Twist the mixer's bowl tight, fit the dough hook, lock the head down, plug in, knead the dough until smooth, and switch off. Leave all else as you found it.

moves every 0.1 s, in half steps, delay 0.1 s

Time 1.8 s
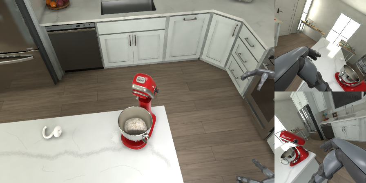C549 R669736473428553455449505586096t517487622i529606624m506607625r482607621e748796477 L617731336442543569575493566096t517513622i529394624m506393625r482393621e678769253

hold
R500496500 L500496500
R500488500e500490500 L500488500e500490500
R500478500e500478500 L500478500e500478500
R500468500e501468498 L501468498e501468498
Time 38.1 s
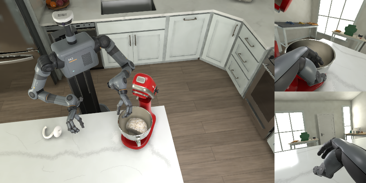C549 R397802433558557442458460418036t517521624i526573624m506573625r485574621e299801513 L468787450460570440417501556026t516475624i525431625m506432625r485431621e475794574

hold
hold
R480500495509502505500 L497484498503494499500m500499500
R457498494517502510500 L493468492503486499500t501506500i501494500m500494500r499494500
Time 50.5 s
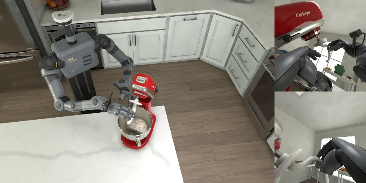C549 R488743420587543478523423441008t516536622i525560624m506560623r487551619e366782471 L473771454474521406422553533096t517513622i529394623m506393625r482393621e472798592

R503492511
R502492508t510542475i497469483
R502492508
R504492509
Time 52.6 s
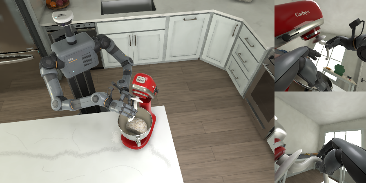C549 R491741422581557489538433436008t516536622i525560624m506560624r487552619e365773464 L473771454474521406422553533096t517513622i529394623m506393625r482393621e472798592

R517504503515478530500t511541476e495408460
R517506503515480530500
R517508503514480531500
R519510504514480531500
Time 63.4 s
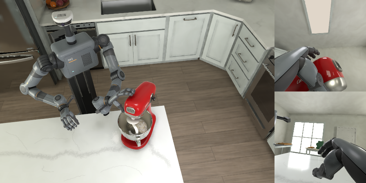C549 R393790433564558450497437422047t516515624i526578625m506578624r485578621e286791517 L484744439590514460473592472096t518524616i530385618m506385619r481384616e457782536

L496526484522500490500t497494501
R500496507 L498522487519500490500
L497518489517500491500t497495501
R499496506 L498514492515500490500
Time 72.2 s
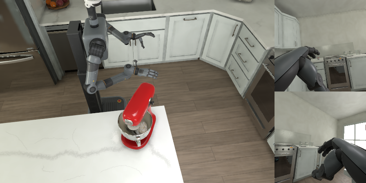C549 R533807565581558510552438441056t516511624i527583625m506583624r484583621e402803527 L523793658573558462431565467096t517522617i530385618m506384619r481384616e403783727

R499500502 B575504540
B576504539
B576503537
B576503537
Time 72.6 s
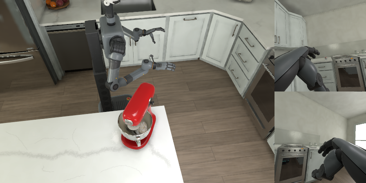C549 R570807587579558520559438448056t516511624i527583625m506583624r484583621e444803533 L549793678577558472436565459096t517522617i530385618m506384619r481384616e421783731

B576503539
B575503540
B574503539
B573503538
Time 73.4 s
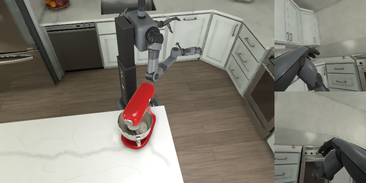C549 R634808639572558538569438463056t516511624i527583625m506583624r484583621e524803558 L592793723581558490447565445096t517522617i530385618m506384619r481384616e455783745

B562502531
B560502530
B557502528
B553502528
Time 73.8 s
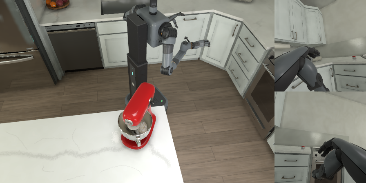C549 R656808666568558545573438470056t516511624i527583625m506583624r484583621e555803574 L606793745582558498453565440096t517522617i530385618m506384619r481384616e469783753

B549502524
B546502522
B542501519
B538501517
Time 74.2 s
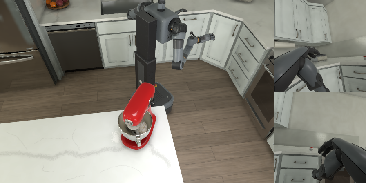C549 R672808689564558551575438476056t516511624i527583625m506583624r484583621e580803590 L615793764582558505458565437096t517522617i530385618m506384619r481384616e478783761

R499500497 L501500498 B534501515
B530501513
B526500509
B521500507
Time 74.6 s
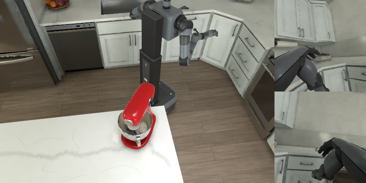C549 R682808705561558554576438480056t516511624i527583625m506583624r484583621e596803602 L622793776581558509461565434096t517522617i530385618m506384619r481384616e485783767

R499498497 B517500506
B512500506
B507500504
hold
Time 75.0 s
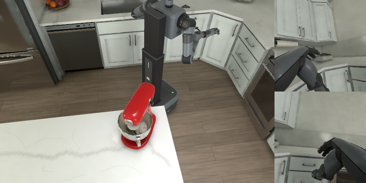C549 R686808711560558555576438481056t516511624i527583625m506583624r484583621e603803607 L625793782581558511462565434096t517522617i530385618m506384619r481384616e489783770

hold
hold
hold
hold
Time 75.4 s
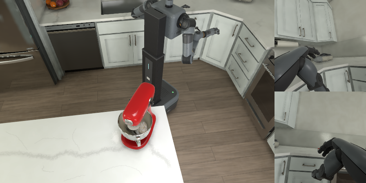C549 R686807711560558555576438481056t516511624i527583625m506583624r484583621e604803608 L625793782581558511463565434096t517522617i530385618m506384619r481384616e489783771

hold
hold
hold
hold
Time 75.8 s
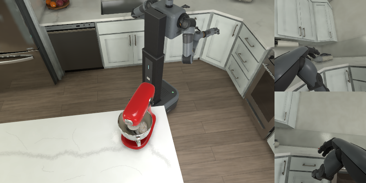C549 R686808711560558555576438482056t516511624i527583625m506583624r484583621e604803608 L625793782581558511463565434096t517522617i530385618m506384619r481384616e489783771

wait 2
B501500498
B502500494
B503500489
B505500484
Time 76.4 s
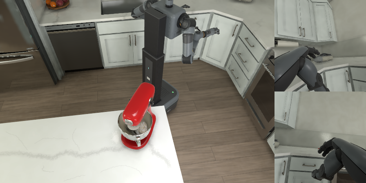C549 R686807711560558555576438481056t516511624i527583625m506583624r484583621e604803608 L625793782581558511463565434096t517522617i530385618m506384619r481384616e489783771

B507500481
B508500477
B509500473
R501500498 L501500498 B511500468
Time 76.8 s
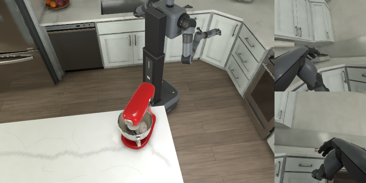C549 R690807706563558552575438477056t516511624i527583625m506583624r484583621e602803607 L633793780582558507459565436096t517522617i530385618m506384619r481384616e496783776

B513500465
B514499461
B515499457
B517499453
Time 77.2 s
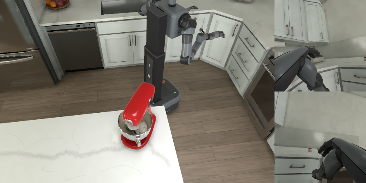C549 R697807695568558545573438470056t516511624i527583625m506583624r484583621e600803606 L647793774582558499453565440096t517522617i530385618m506384619r481384616e511783784

B518499451
B519499447
R501500498 L503500499 B520499443
B521499439
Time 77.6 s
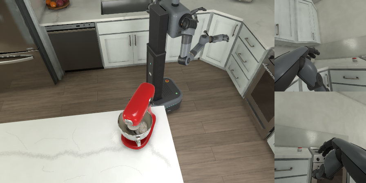C549 R704807679574558535568438460056t516511624i527583625m506583624r484583621e595803604 L666793765581558487445565448096t517522617i530385618m506384619r481384616e532783793

B522498436
B524498433
B525498431
B526498430
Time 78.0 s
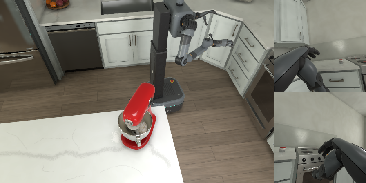C549 R710807657579558521559438448056t516511624i527583625m506583624r484583621e589803603 L688793748577558472436565459096t517522617i530385618m506384619r481384616e562783801

B526498427
B527498424
R498500499 B528497422
B529497420
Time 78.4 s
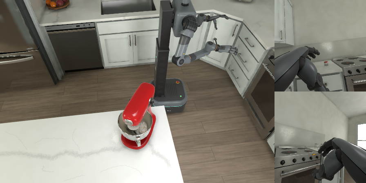C549 R711807631581558504547438437056t516511624i527583625m506583624r484583621e582803604 L710793724569558457429565473096t517522617i530385618m506384619r481384616e598783802

B530497420
B530497419
B531497418
B531497416
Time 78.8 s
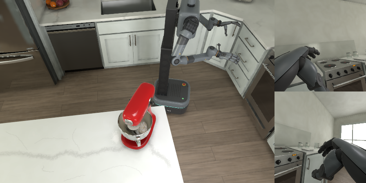C549 R706807601580558484530438428056t516511624i527583625m506583624r484583621e574803606 L728793692557558441425565491096t517522617i530385618m506384619r481384616e638783795

R499500497 B531497416
L499500497 B531497414
R498500499 B532497414
B532497414
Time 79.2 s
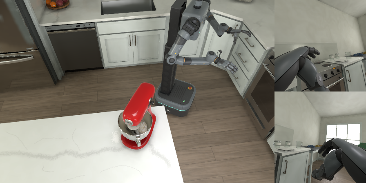C549 R693807571573558464511438422056t516511624i527583625m506583624r484583621e567803610 L737793654540558429425565511096t517522617i530385618m506384619r481384616e677783777

B532497413
B533496412
B533496412
B532496414
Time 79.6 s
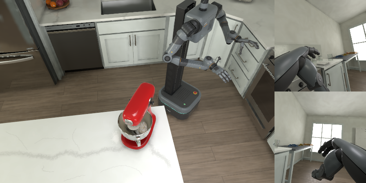C549 R672807546561558446490438422056t516511624i527583625m506583624r484583621e561803617 L737793614519558421430565530096t517522617i530385618m506384619r481384616e711784748

B531497416
B532497416
B532496415
B531496415
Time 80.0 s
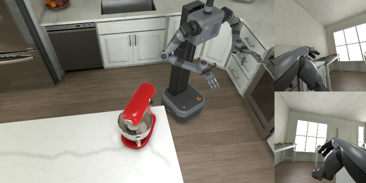C549 R646807526545558432470438428056t516511624i527583625m506583624r484583621e557803624 L726793575498558418441565547096t517522617i530385618m506384619r481384616e736784711

B530496418
B530497421
B529497422
B529497424
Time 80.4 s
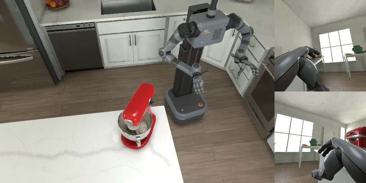C549 R616808515526558423452438438056t516511624i527583625m506583624r484583621e555803632 L705793542477558422455565561096t517522617i530385618m506384619r481384616e751784670

B528497425
B527497428
B526497431
B526497434
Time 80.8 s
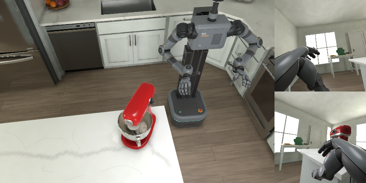C549 R586808512506558419439438451056t516511624i527583625m506583624r484583621e555803641 L679793516459558429471565570096t517522617i530385618m506384619r481384616e754784630

B525497437
L502500501 B524498440
B523498444
R500500500 B522498446
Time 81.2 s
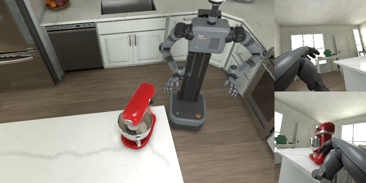C549 R560808515489558419430438465056t516511624i527583625m506583624r484583621e557803647 L652793500445558440486565575096t517522617i530385618m506384619r481384616e749783595

B520498447
B519498451
B518498453
B517498456
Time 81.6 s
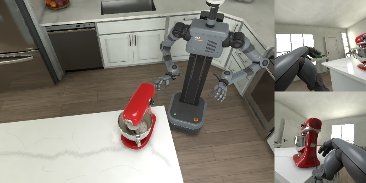C549 R539808521475558422425438478056t516511624i527583625m506583624r484583621e559803652 L627793490435558450499565576096t517522617i530385618m506384619r481384616e740783568

B516498460
B515499463
R503500499 B514499466
L502498501 B512499469
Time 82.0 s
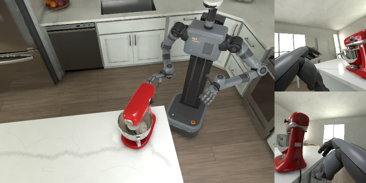C549 R524808529465558426422438488056t516511624i527583625m506583624r484583621e562803656 L607793486429558459510565575096t517522617i530385618m506384619r481384616e729783547

B510499472
B509499476
B508499478
B507499481
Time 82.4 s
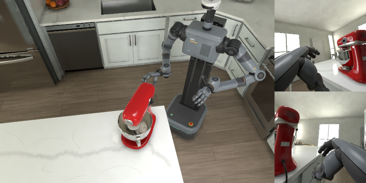C549 R515808535458558430422438495056t516511624i527583625m506583624r484583621e564803657 L594793485426558466516565574096t517522617i530385618m506384619r481384616e721783535

L501500498 B505499485
L503500499 B503499489
B502499493
R502498501
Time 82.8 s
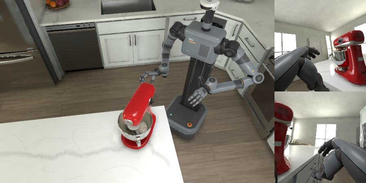C549 R510808538456558432421438499056t516511624i527583625m506583624r484583621e564803658 L587793484424558469520565573096t517522617i530385618m506384619r481384616e716783529

hold
hold
R486486485500490504500 B500500500
R470468469499480509500
